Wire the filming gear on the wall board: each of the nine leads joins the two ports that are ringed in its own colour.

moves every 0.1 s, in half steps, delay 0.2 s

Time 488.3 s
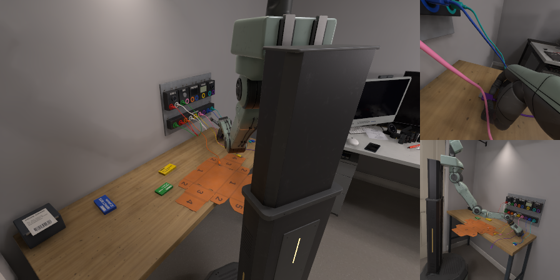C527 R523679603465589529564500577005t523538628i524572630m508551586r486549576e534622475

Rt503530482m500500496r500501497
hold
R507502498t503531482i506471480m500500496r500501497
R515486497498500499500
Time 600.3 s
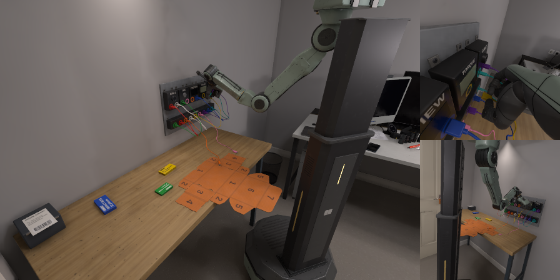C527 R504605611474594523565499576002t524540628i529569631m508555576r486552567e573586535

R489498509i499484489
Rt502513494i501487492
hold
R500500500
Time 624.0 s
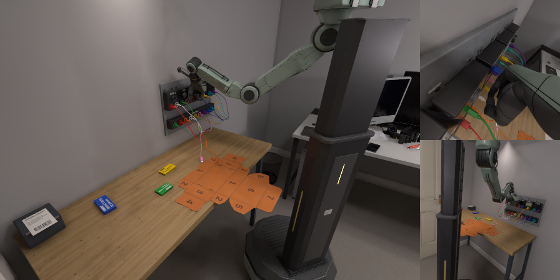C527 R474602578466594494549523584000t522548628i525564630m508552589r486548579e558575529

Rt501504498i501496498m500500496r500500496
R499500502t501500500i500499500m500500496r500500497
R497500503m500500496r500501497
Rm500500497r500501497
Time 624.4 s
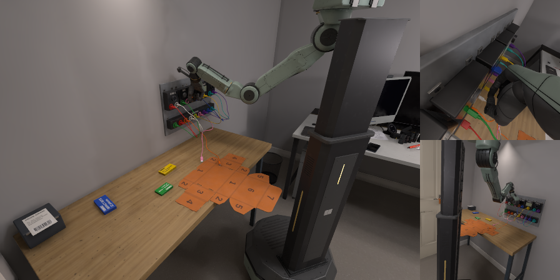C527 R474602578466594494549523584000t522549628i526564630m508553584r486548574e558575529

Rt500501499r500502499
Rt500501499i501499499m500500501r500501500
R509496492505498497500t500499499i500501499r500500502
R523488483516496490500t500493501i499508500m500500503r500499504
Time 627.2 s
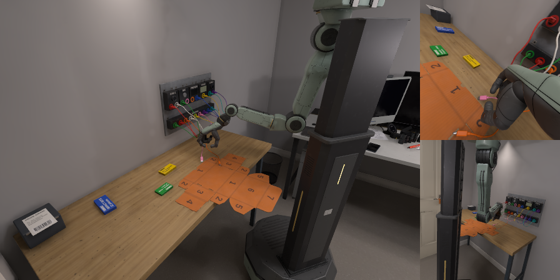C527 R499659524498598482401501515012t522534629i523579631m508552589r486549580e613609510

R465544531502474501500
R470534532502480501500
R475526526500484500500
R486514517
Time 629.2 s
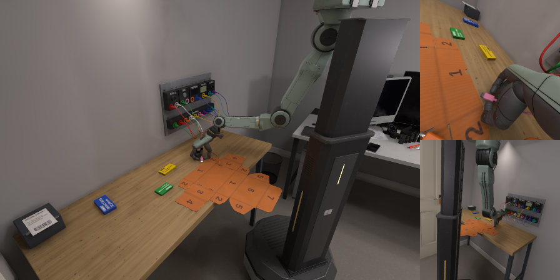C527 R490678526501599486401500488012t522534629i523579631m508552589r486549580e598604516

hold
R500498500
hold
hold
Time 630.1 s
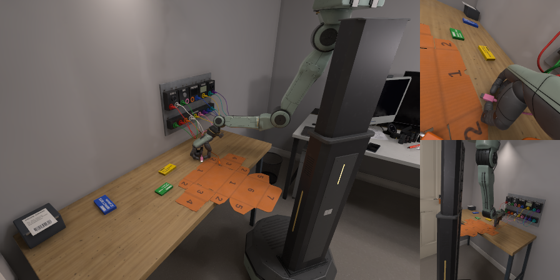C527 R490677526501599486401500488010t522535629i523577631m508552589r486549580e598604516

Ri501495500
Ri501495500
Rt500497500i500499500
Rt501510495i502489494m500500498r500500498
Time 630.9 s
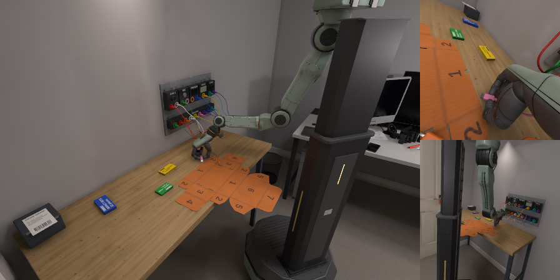C527 R490677526501599486401500488001t522540628i525569630m508552586r486549576e598604516

Rm500500496r500500497
Ri506472480m500500496r500501497
Rt506528482m500500496r500501497
R500496500
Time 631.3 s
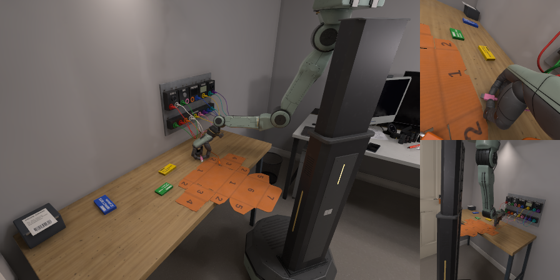C527 R490677526501599486401500488000t520541628i524569631m508553581r486549573e598604516

R503478497500506500500m500500497r500501497
R507458495498516499500
R523448498496532499500m500501498r500501497
R540446503494544500500
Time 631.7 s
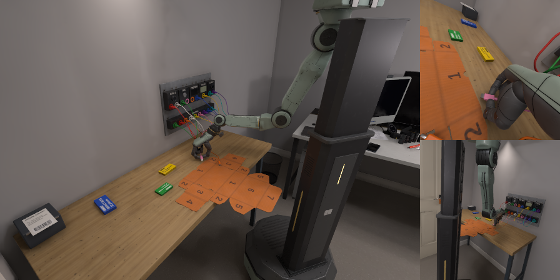C527 R490673526501599486400500494000t521541628i525569631m508553577r486550569e601605514

R550446506493550502500
R550446509490552502500
R544444514490554502500
R537442516493554502500t506530481i506471479r500501500
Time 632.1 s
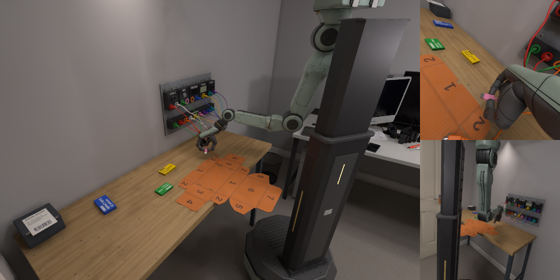C527 R500660527493598481405499531001t521542628i525569631m508554576r486551567e616609509

R528436519493556502500
R520430526493558505500
R516428527493556505500
R516428527496556505500
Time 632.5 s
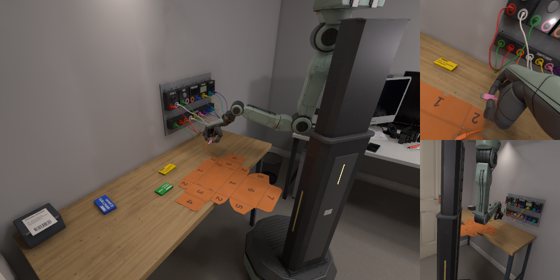C527 R506646532481596481426499568001t520542628i525569631m508554576r486552567e624610506

R515428526496558505500
R510428528496558505500
R502430531498556506500
R493436536498556506500
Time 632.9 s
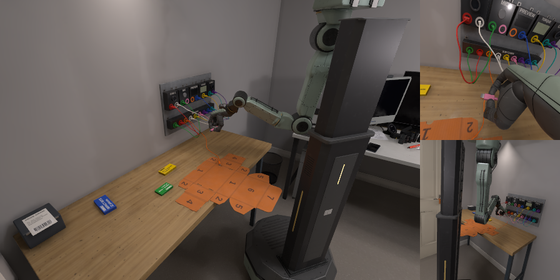C527 R509630538470594488462500592001t520542628i525569631m508554576r486552567e620610506

R480442541499554504500
R471448546500554506500
R467450548500554506500
R464450548502552504500
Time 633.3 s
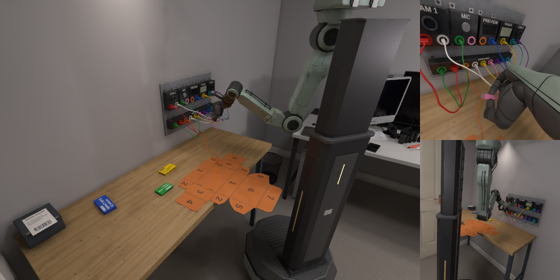C527 R505617548462592501503500600001t520542628i525569631m508554576r486552567e605607508

R464450548502552504500
R462452549503552505500
R457464550505544507500
R450478549505534507500
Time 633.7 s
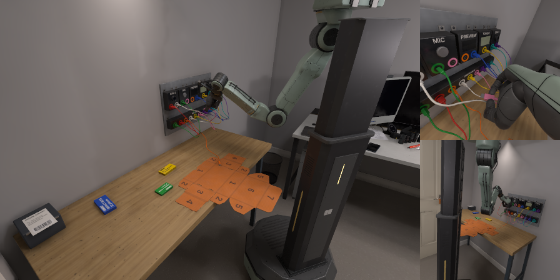C527 R497606559461591518542500591001t520542628i525569631m508554576r486552567e584599510

R451492545505526507500
R452500540505518507500
R457502534505512504500
R465502528505508504500
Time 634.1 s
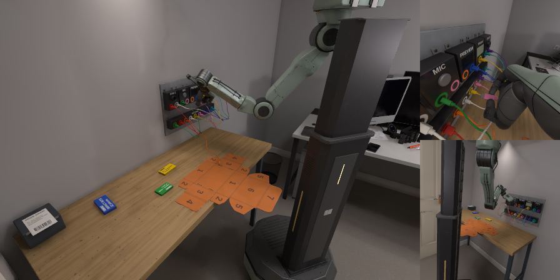C527 R486603570462588529561500580001t520542628i525569631m508554576r486552567e570590514

R481502516502504504500
hold
R501498498500500500500
hold
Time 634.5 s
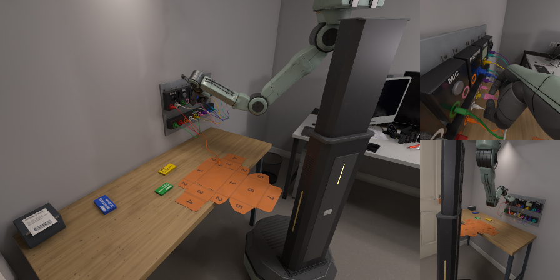C527 R481604574461587532564500577001t520542628i525569631m508554576r486552567e566586516

R500500500
hold
hold
R488500511493500499500
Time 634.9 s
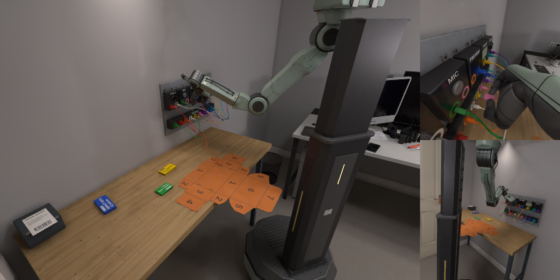C527 R481604574462587532564500577001t520542628i525569631m508554576r486552567e566586516

R476500522484500500500
R469498526481500497500
R472500523481498497500
R480500517
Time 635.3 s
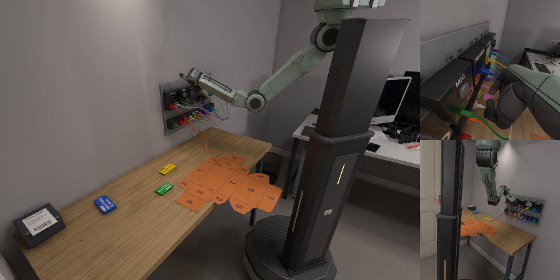C527 R477604577463590524564506577001t520542628i525569631m508554576r486552567e561581520

R488498511497500500500
hold
hold
hold
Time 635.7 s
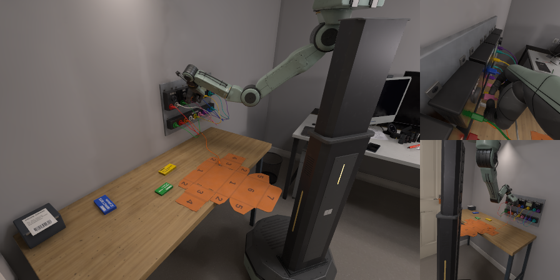C527 R473604579464591519564509576001t520542628i525569631m508554576r486552567e557577523

hold
R499502502
R499502502
R499500502
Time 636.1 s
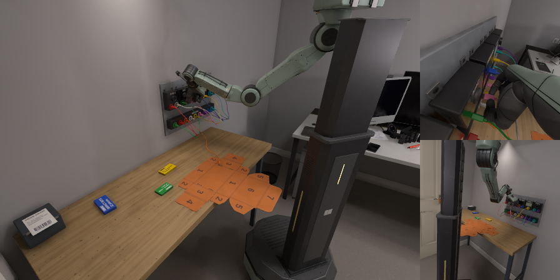C527 R473604579463591519564509576001t520542628i525569631m508554576r486552567e557577523

R497500503
R496500505
R496500505
R495500503
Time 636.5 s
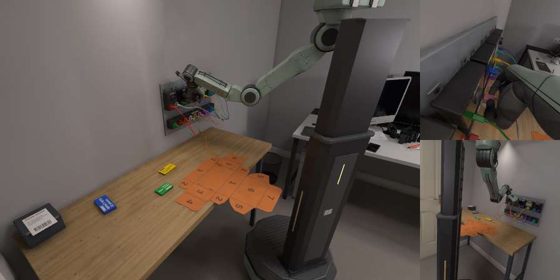C527 R473604580463591519564509576001t520542628i525569631m508554576r486552567e557576523

R493500505
hold
R493500505
hold
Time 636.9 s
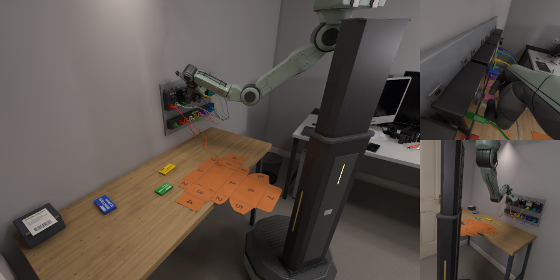C527 R473604580463591519564509576000t519542628i524569631m508554576r486552567e557576523

R493500505
hold
hold
R499502502
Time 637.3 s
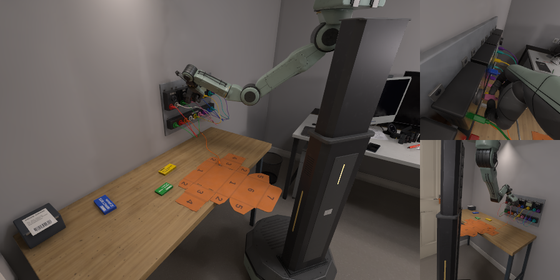C527 R473604580463591520564509576000t519542628i524570631m508554576r486552567e557576523

R503500497
R504500495
R504498495
R503496497
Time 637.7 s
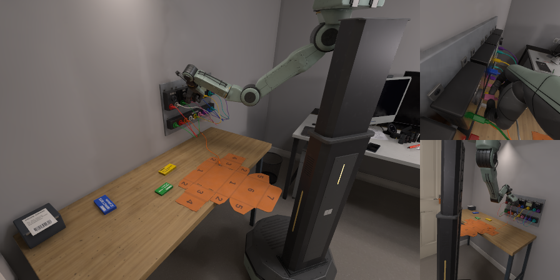C527 R473604580463591519564509576001t519542628i525569631m508554576r486552567e557577523

hold
hold
hold
R499500502
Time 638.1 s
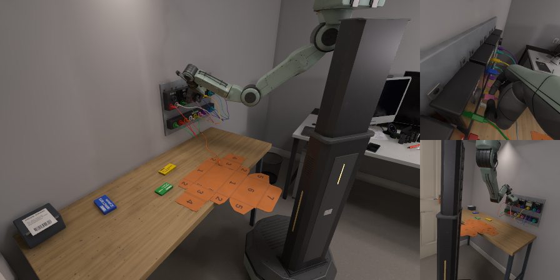C527 R473604579463591519564509576000t519542628i525569631m508554576r486552567e557577523

R496498502
R495498503
R495500503
R495500503
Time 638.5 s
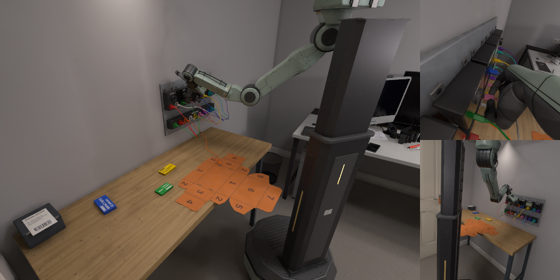C527 R473604580463591519564509576000t519542628i525569631m508554576r486552567e557576523

R493500505
hold
hold
hold
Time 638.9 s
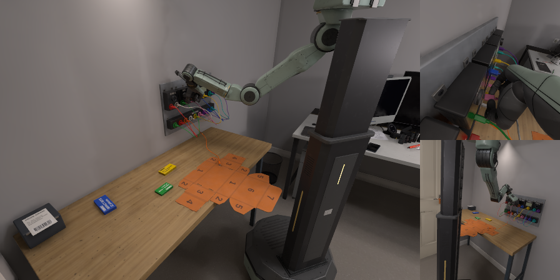C527 R472603580463591519564510576000t518542628i525569631m508554576r486552567e556575523

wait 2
R495502503496500505500t510529481
R495500503492500506500
R492500503493502505500
R490500505499506502500
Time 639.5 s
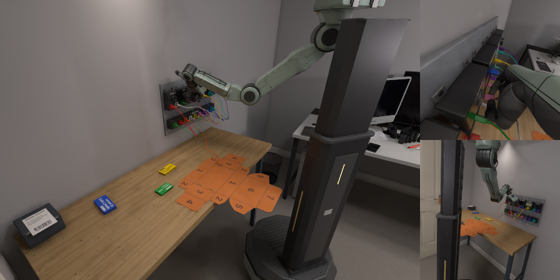C527 R472604580461591517564513576000t518542628i525569631m508554576r486552567e557576524

R488500505500506500500
R486500507500506500500
R483500507
R482502508
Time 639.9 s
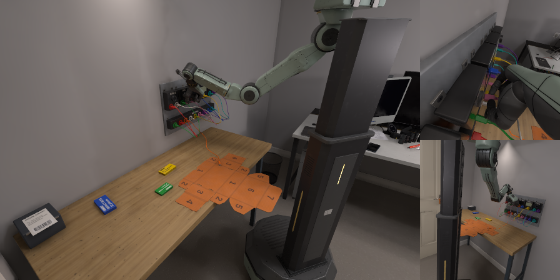C527 R472603580461591517566515573000t518542628i525569631m508554576r486552567e555574524

R481502510t509529482
R481502510
R479502509
R479502509
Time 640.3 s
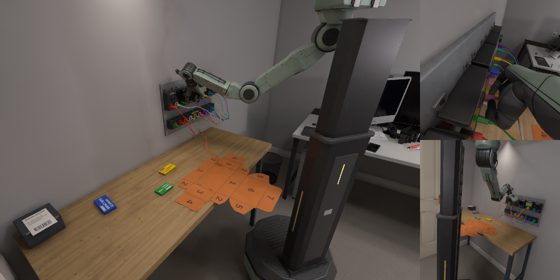C527 R471603581461590517567515573000t516543628i524570631m508554576r486552567e554573525

R478502510
R477502512
hold
hold
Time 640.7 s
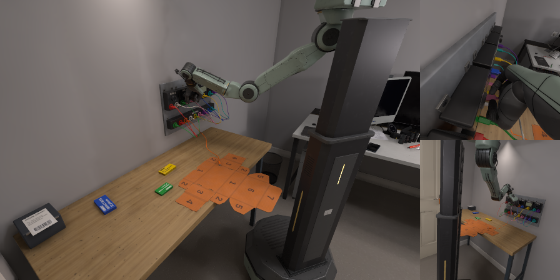C527 R471603581461590517567515572000t514543627i524570631m508554576r486552567e554572525

R485502505
hold
R487502502
R493502499
